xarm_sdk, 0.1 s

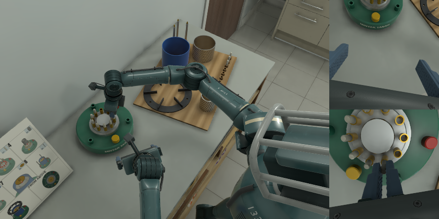R 596 -386 137, 14 0 -99, -4 -100 -1, 8. L 462 -142 260, 27 -59 -76, -91 -42 1, 110. Base. Camera 358 297 1127, 2 -59 -81, -100 -6 2
right.set_servo_cartesian([595.5, -386.5, 137.1, -179.4, -8.0, -2.6])
right.set_gripper_position(65)
left.set_servo_cartesian([461.8, -142.3, 260.3, 179.6, -40.8, -64.7])
left.set_gripper_position(850)
base.move(0.0, 0.0, 0.0)

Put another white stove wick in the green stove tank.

right.set_servo_cartesian([595.5, -386.5, 120.1, -179.5, -7.9, -2.6])
right.set_gripper_position(3)
left.set_servo_cartesian([461.9, -142.3, 260.2, 179.6, -40.8, -64.7])
